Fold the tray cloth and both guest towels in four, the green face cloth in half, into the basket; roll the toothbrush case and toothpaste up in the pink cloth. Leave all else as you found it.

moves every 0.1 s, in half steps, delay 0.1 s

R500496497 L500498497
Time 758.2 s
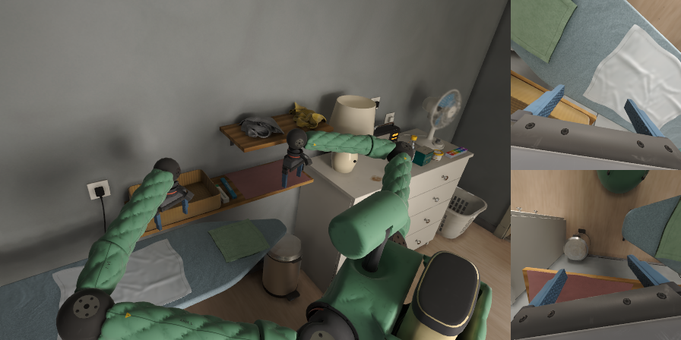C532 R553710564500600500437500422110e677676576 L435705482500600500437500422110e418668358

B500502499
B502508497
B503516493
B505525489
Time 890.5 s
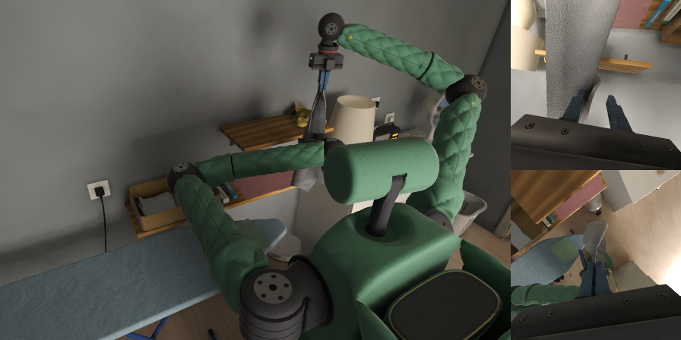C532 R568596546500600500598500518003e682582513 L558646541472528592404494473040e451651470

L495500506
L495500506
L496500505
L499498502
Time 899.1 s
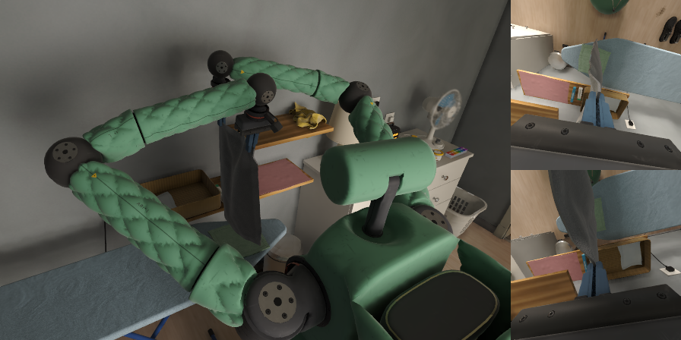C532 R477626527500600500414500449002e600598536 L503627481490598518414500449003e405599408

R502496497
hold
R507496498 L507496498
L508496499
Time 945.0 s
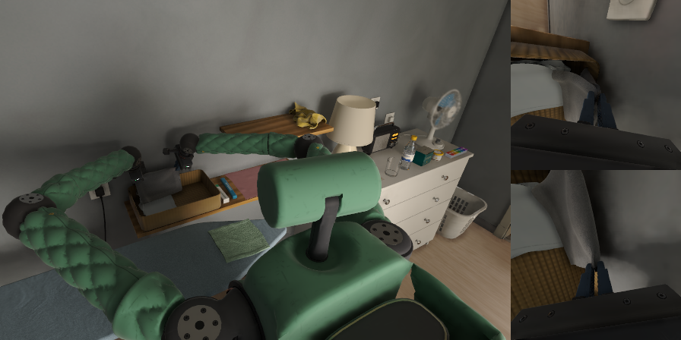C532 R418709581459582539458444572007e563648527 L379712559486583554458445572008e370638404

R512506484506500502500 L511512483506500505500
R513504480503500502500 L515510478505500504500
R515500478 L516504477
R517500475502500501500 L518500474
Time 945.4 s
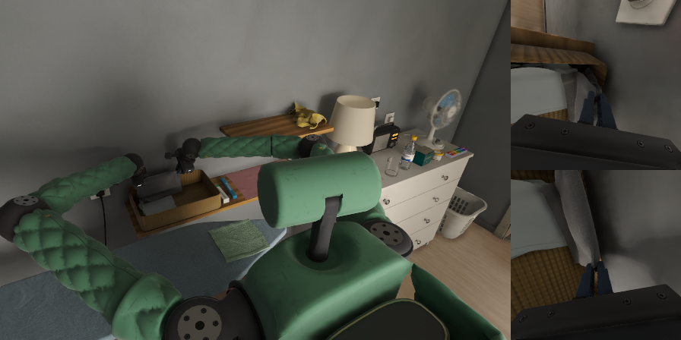C532 R420711577457580542459442570007e567649528 L381715555484580558459442570008e369637401

R517500472 L517498472
R517500472 L517498472
R518498474 L518498474
R518500474 L518498474
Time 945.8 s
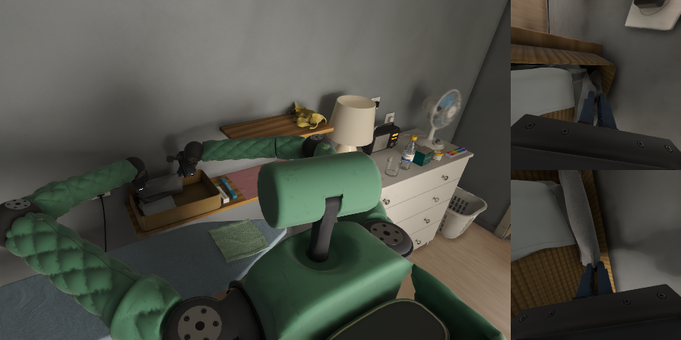C532 R423712572457580542459441570007e571649529 L384715549484580558459441570008e366637397

R517500472 L516498474
R516500477 L516498477e502502504
R515500478 L515498478
R511500486 L512496484
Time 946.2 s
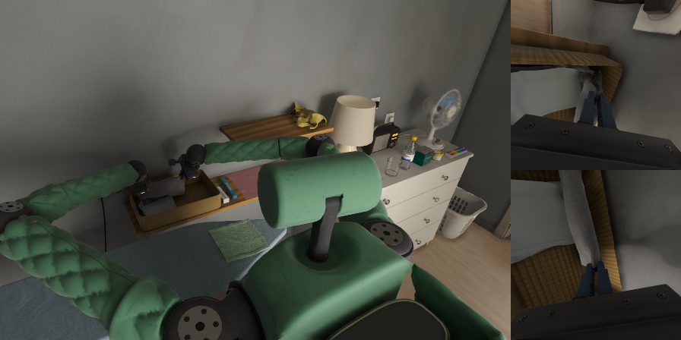C532 R426712566457580542459441570007e575648529 L387715544484580558459441570008e364636393

R507498491 L507500491
hold
hold
hold
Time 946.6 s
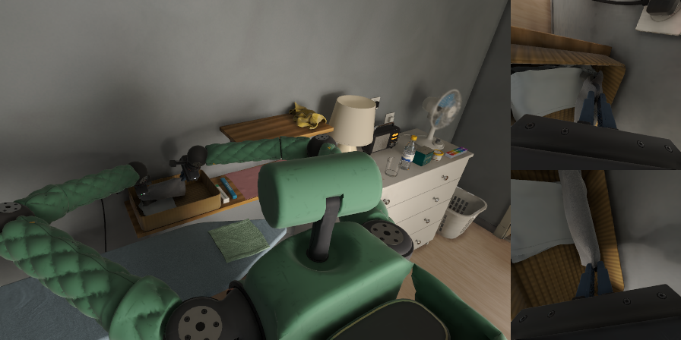C532 R427713565457580542459441570007e576649529 L388716543484580557459442570008e364636392

hold
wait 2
R502496497 L502494497502500501500
hold
L501496498
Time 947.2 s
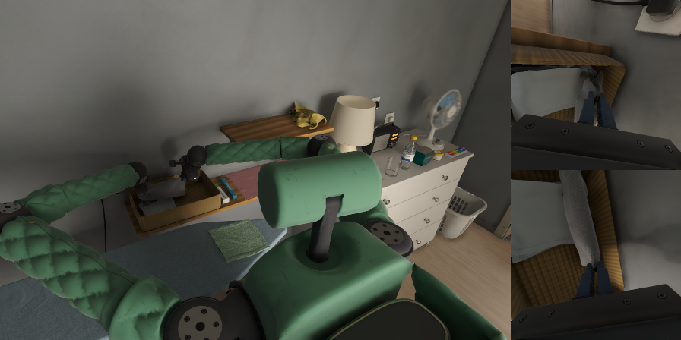C532 R427713565457580542459441570007e576649529 L388716542484580558459441570008e364636392

hold
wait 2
R504498495500500500500 L504496495500500500500
R506498492498500499500 L506498492498500499500
R511500486492500497500 L512498484494500498500
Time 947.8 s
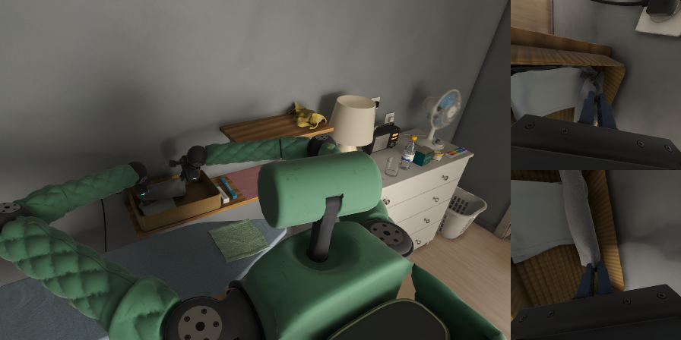C532 R427713565457580542459442570007e576649529 L388716542484580557459442570008e364636392

R515504478489500494500e486502499 L516498477489502494500e506508515
R518506474488500493500 L517498472488502493500e504508511
R519508469486500492500 L519500469486500492500e506504512
R521510471486502492500 L522502469486500492500
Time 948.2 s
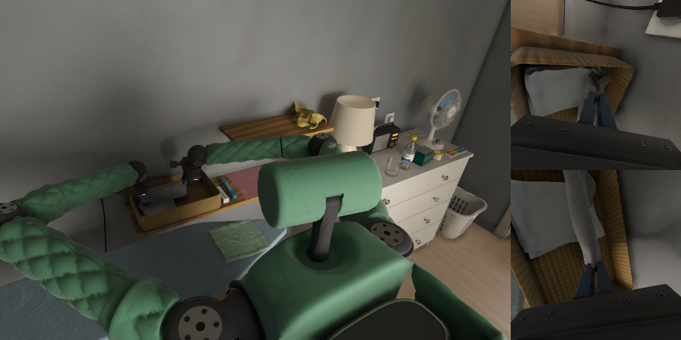C532 R430714560461585535456449574007e577647529 L391716537488585551457449575008e363635391

R520510472485500490500 L521504471486500492500
R520512472482500491500 L520508472482500491500
R517518472480500489500 L518512474479500488500
R517522475479500488500 L517516475477500487500
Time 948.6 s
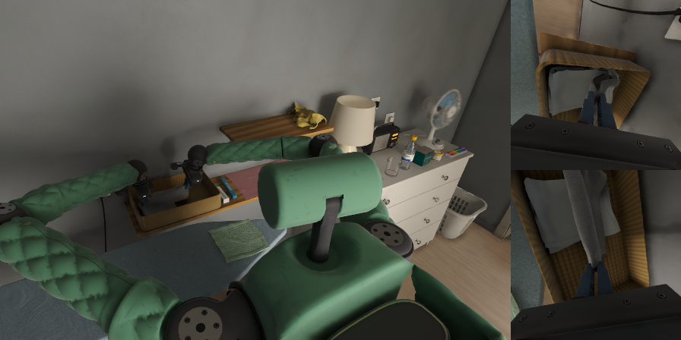C532 R434717554467591525454462580007e577648529 L394718531494591540454462580008e363635390

R514522476477500487500 L517522475477500487500
R514522476477500487500 L516524477477500487500
R515524478479500488500 L513522477479500488500e514524534
R515526481482500488500 L512522479480500489500e514524531
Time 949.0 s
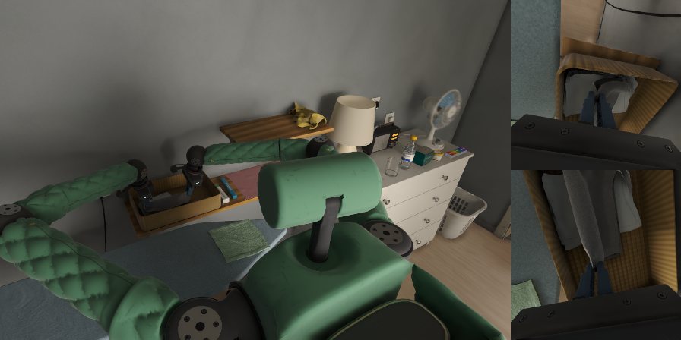C532 R436724549477597507451482585007e574652529 L398724526505597523450482585008e364638393

R512526484483500489500 L511522483483500489500e514528531
R511526486485500490500 L512526484485500490500e515530535
R508526486488500493500 L510524487487500494500
R508528486489500494500 L510524487489500494500
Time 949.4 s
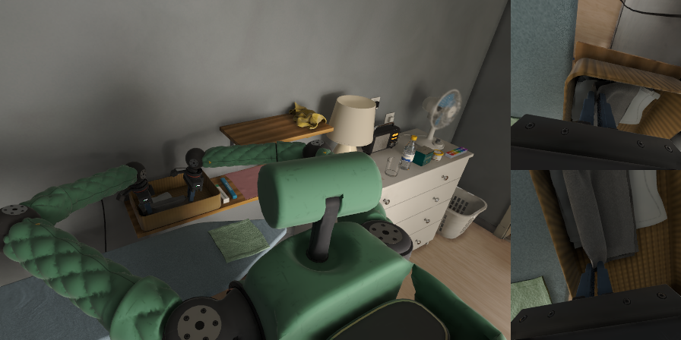C532 R438730546484599497450494586007e572655529 L399729523511599513450494586007e365640395

R509526489491500495500 L506524489491500495500
R506524492 L506524489
R507520495498500499500 L506520492
R507514495 L504512495498500499500
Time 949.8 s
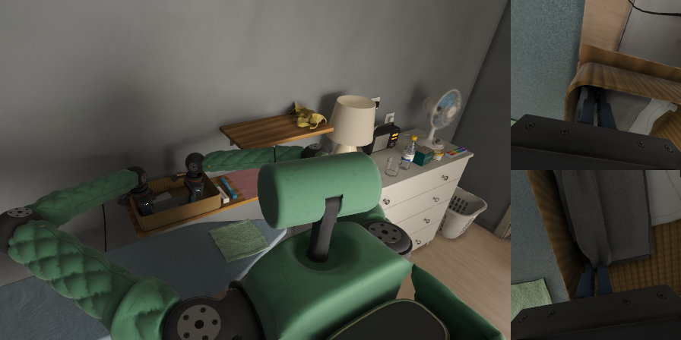C532 R439736544486599492450500586007e571659528 L400735521513599508450500586007e366644397

R504510498 L502508497
hold
hold
hold
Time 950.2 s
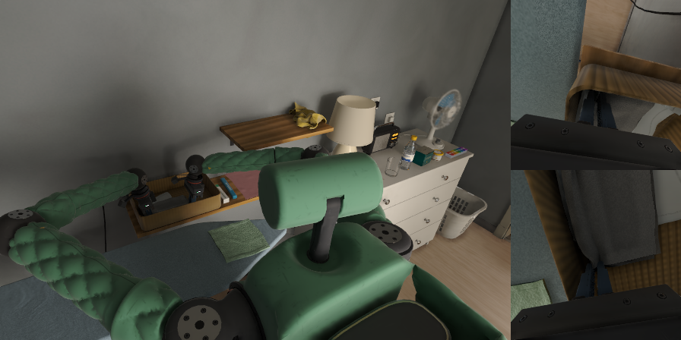C532 R439737544486599492450500586007e571660528 L401737521514599508450500586007e366645397

hold
hold
R503498500500500500503 L500500500502500501503
L500498500
R502496501500500500514 L500496500499500502513
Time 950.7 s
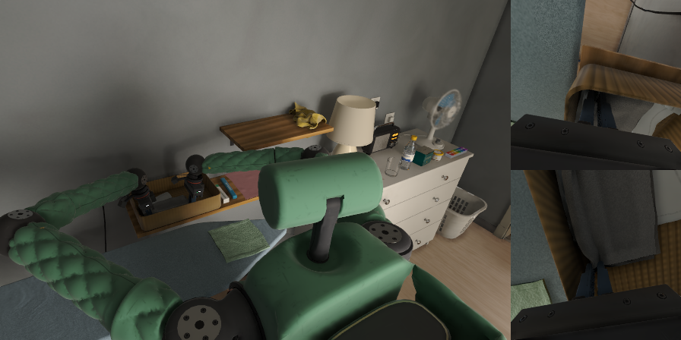C532 R439737544486599492450500586010e571660528 L400737521514599508450500586012e366645397

R500492503 L502494501
R502488501 L502490501500500500500
R504482501 L500482500
R504476501 L500474497e507500513
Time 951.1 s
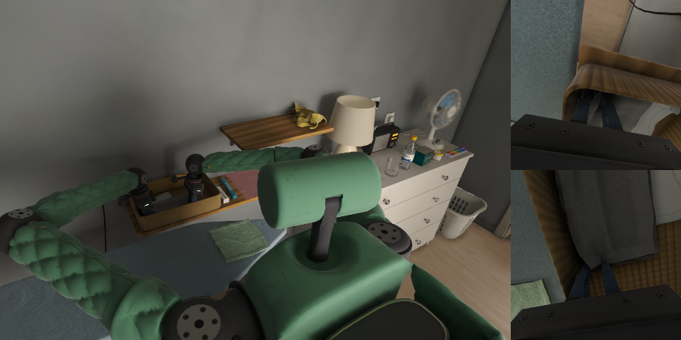C532 R439736544486599492450500586021e571659528 L400735521514599508450500586021e366645397

R507468501 L500468497e509490515
R507464501 L498464496500500500503e507490511
R509460502 L499460494e505498509
R507456501501500498506 L499456492499498502503
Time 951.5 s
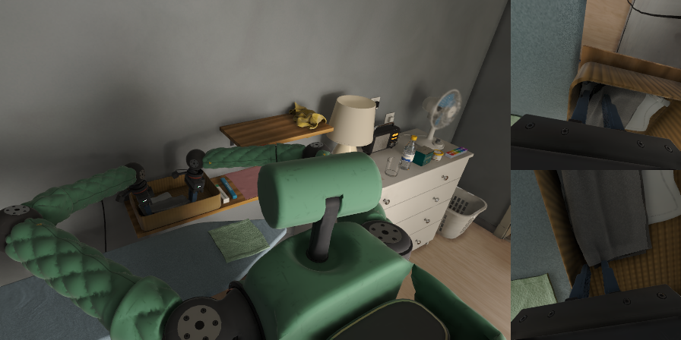C532 R440729545486599492450500586021e573656529 L399728521514599508450500586024e365640395

R511452493 L502450484498494503500
R514442486502500497511 L507442475498492503506
R519432482504500495500e496466499 L513436464498488503500e499470492
R521426481504500495506e496464499 L514430460496486505506
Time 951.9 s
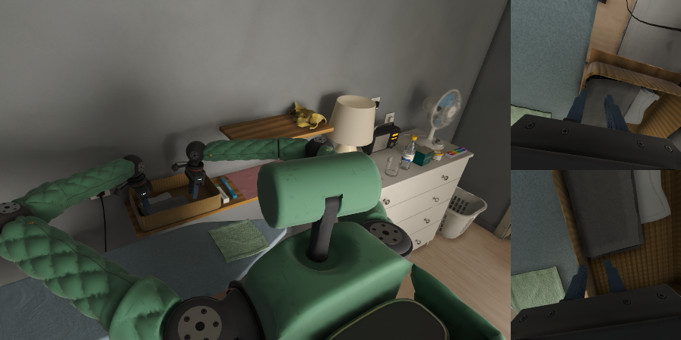C532 R442719543488599493450500586032e574651529 L400719517512599507446500584032e364636392

R522422479504500495500e501464498 L515426458496484505500
R525426479504498495500e501468498 L516430457495486503500
R530424485505496497500 L516432457496486502500
R536420490507494498500 L516432457499486502500
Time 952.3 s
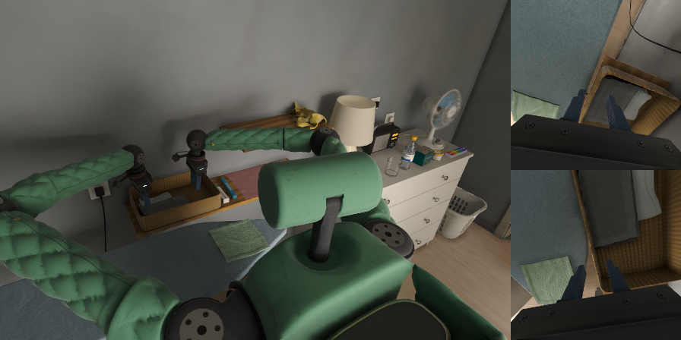C532 R448701539492600497448498586038e579639529 L403702507508600506436501576038e362624383

R545414495508490499500 L515434453500486500500
R551410497510488500503 L516434451501486498500e492482465
R552410498513486500500 L516434451502486497500e495478468
R552410498513486500500 L516434451502486497500
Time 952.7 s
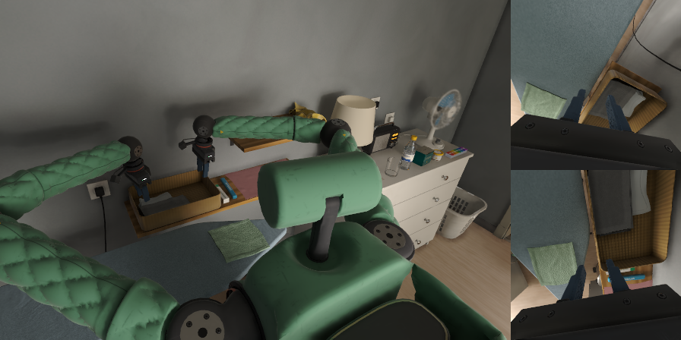C532 R456685538492600503442493581041e587632529 L405690498508599508429500570038e360620375

R552412498510486500500e533462493 L515434453503486500500
R550412499510488500500 L515436453503486500500
R551412500512488502500 L515436453502486497500
R551412500513486500500 L516436451502486497500
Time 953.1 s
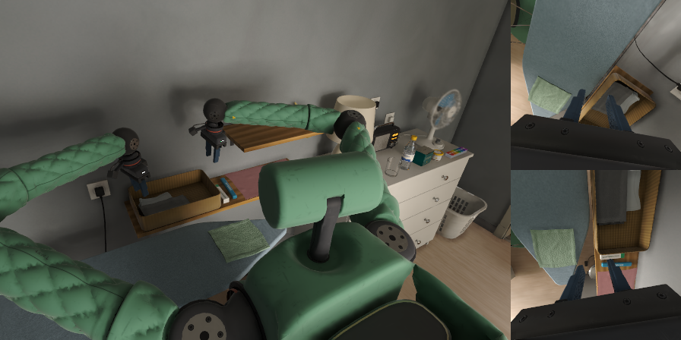C532 R467666538491599511435485574041e597622527 L408677487508599511421499562038e358614364

R550412499513486500500 L517436452501488498500e499482469
R551412497512486502500 L516436451501488498500e501478467
R548418497510488500500 L515440456502488497500e501484473
R541430500508490499500 L514448463501488498500
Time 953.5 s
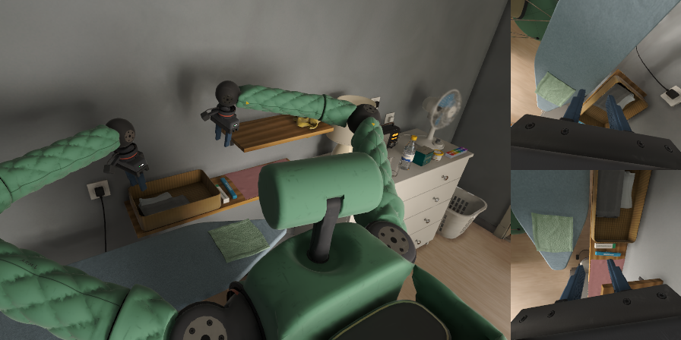C532 R477648538488597519428478565041e608615524 L411663477508599514416500554038e358609353

R526452500506494499500 L508466473501492498500
R516474500503498500500 L506482487
R507488501502498501500 L501492496500498500500
L501494498
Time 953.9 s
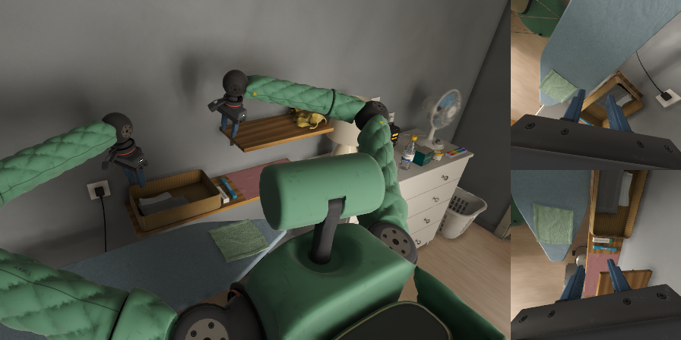C532 R482639538487597522425476561041e613611522 L412657472509598515413500550038e357608348

R504498498500500500500 L504496498
hold
hold
hold
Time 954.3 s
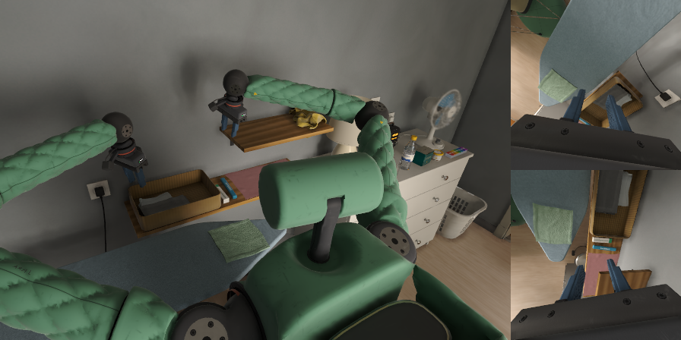C532 R482639538487597523425476561041e614611522 L412657472508599515413500549038e357608348

B500498500
B500493500
B500484500
B500476500
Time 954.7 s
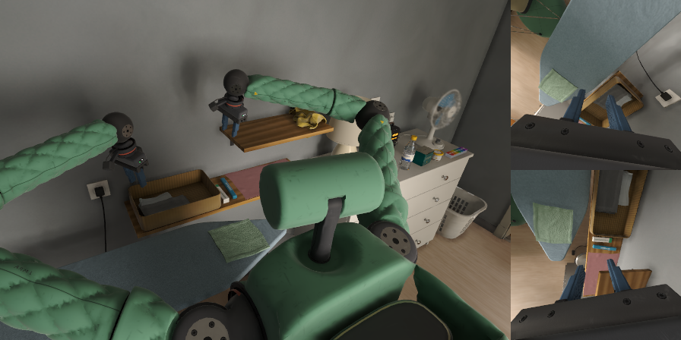C532 R483639539487597523425476561041e615611522 L413657473508598515413500549038e359608348

R512498504 B500468501
Re483496502 B500461500
B500454500
B500449500
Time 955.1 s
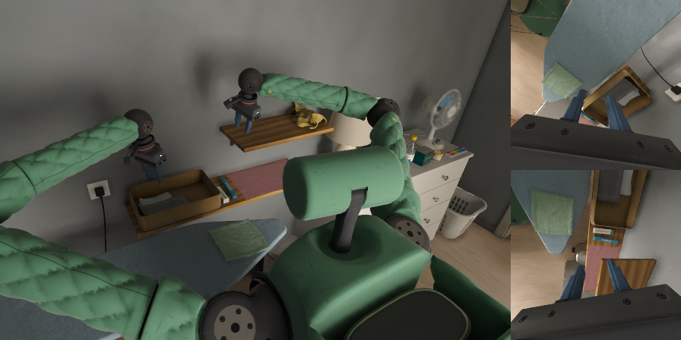C532 R497639547487597522425476561041e627611529 L427657481508599515413500549038e370607356

B500445500
B500440500
B500440500
B500438499
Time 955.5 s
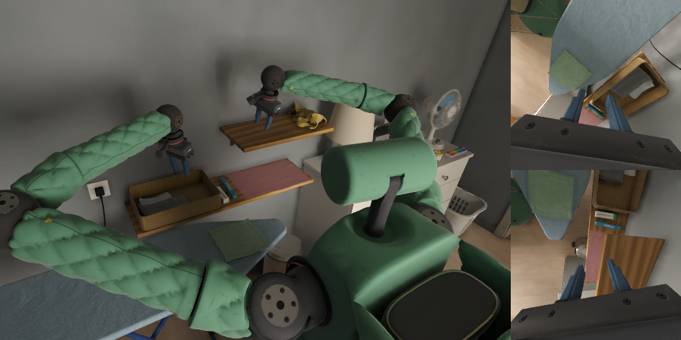C532 R518639559487597522425476561041e647610541 L448657493508599515413500549038e391607367

B500438499
B500440500
B500444500
B500446500
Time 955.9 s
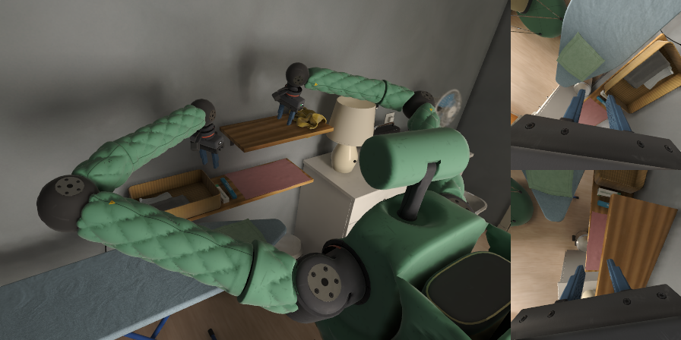C532 R541639573487597522425476561041e669610554 L471657507508599515413500549038e413608380

B500451500
B500457500
B500465499
B500473499
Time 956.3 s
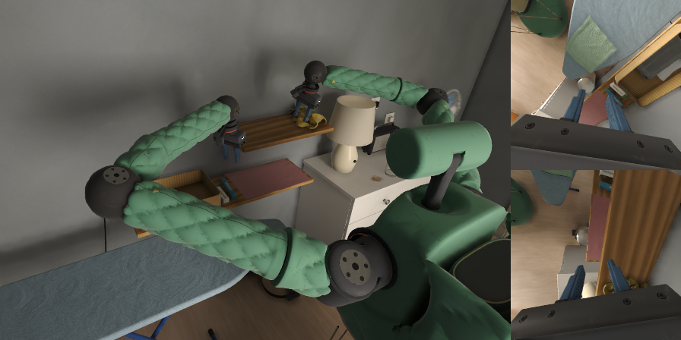C532 R559639583487597522425476561041e688610565 L489657517508599515413499549038e432608391

B500480500
B500488501
hold
hold
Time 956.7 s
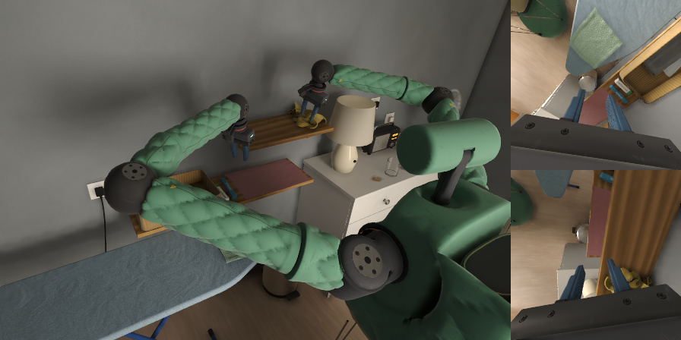C532 R565639586487597522425476561041e695610570 L495657521508599515413500549038e440608395

hold
hold
hold
hold
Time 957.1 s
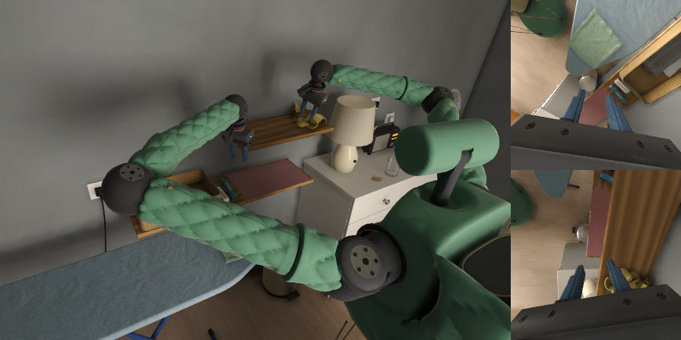C532 R564639586487597523425476561041e696610570 L494657520508599515413500549038e440608396

R508498503 L510494503503502500500
R509498507500502500500 L514492508507504498500
R515498517 L523488516511506496500
R520498523499504502500 L531484522515508494500
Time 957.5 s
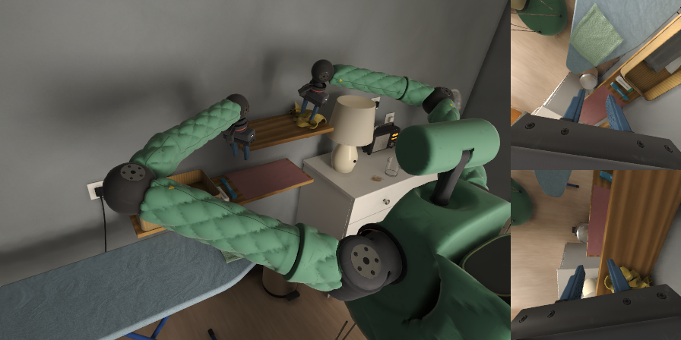C532 R565639588487597523425476562041e696610570 L496656522510598518414499551038e440608396

R525500530499506502500 L540480530519510492500
R527500534499506502500 L545478533522510492500e501506524
R527500537500504503500 L548478533522512492500e501506524
R527500537500504503500 L549476534522512492500e500510526
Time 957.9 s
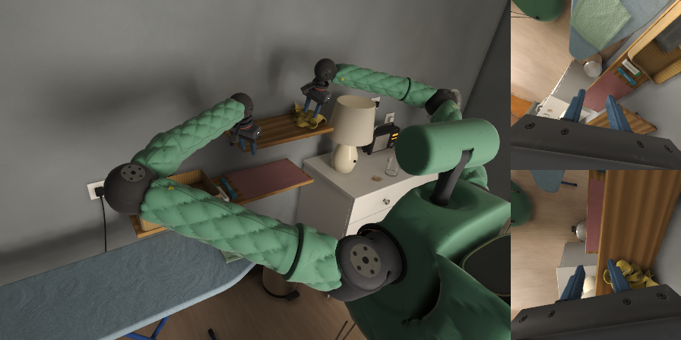C532 R570639595487597522428476565041e700612570 L504653529517594531418496557038e439609398

R528502535499506502500 L548478533522512492500e500514528
R528500535499506502500 L547476535523512490500e499516527
R527500534500506500500 L545476533523512490500e499518527
R524500534500506500500 L546476532523512490500e499516527
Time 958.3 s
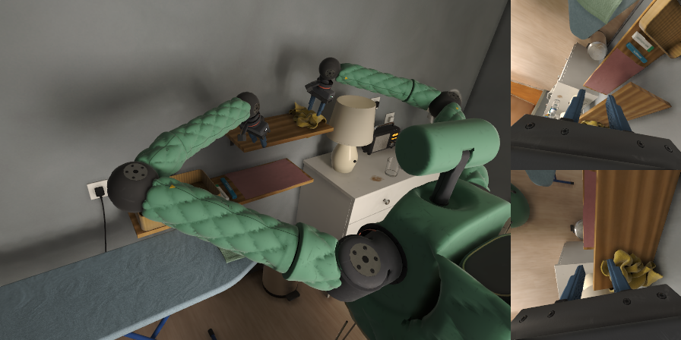C532 R576640603487597522431475568041e704614569 L514648537526586544423491563038e439610401

R524500534499506502500 L546476532523512490500
R527498534500506503500 L546476532523512490500
R528498535502506501500 L545476531522512492500
R525498536500504500500 L545474531522512492500
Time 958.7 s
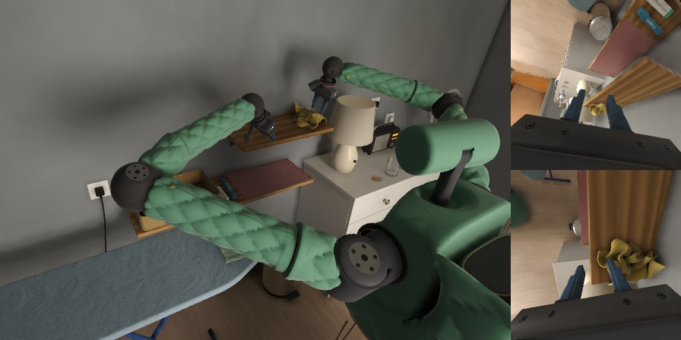C532 R581641611487597522434475571041e708616569 L524643544536576554428485568038e439613405

R522500530499504502500 L540478527522510492500e502518532
R518500525499504502500 L534482522519508492500e503514528
R515498517502504501500 L526484516512508494500
R508496509 L517488508508506496500
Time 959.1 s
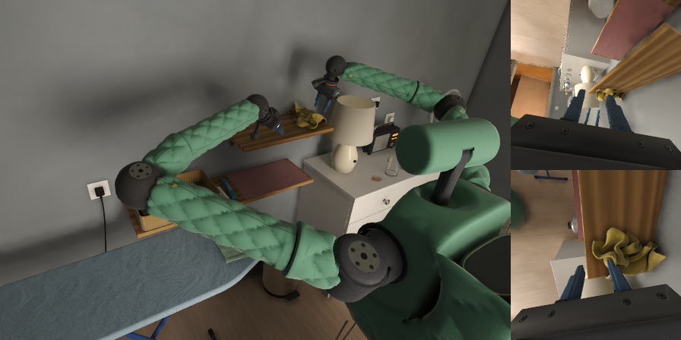C532 R585642618487597522436475573041e710617568 L532640550544565561432479571038e440615410

R503496502
R500496497500500500500 L502496497
hold
hold
hold
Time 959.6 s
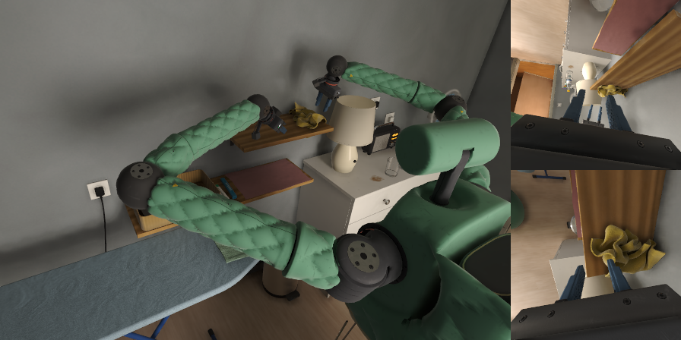C532 R586641619487597522437474573041e711618568 L534639551546563562433479571038e440617411

hold
L500498497
hold
L500498497
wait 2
R500502497498502499500
R497510500496506499495
R493522502492508497500
R492530504490512497492e466506511
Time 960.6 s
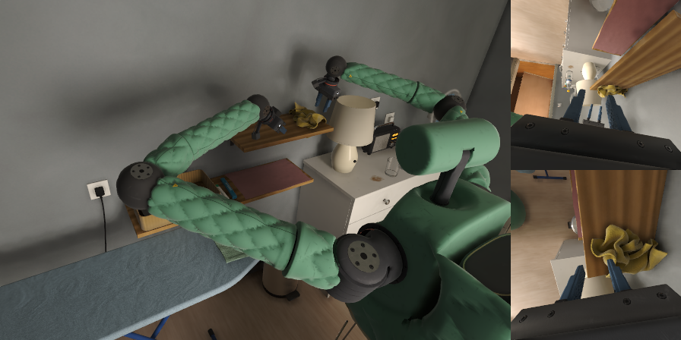C532 R586643620488597521438476575041e710618569 L534639551546563562433479571038e440617411

R490538503488514496500
R490542503487516494496
R488544503487516494500
R489540504488514496500
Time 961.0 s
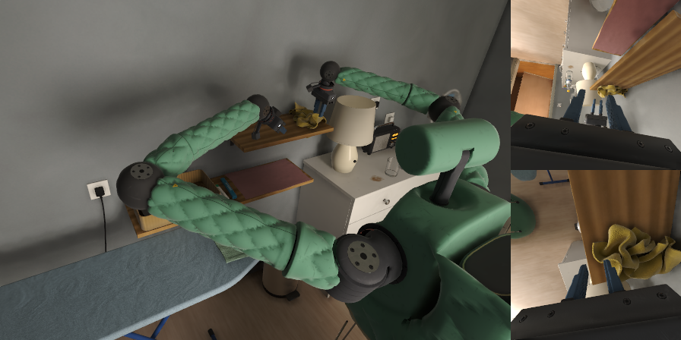C532 R584652621493599513446485583029e705620570 L534639551546563562433479571038e440617411

R492538501490510497500
R496532499494508498500
R500526500
R500526500
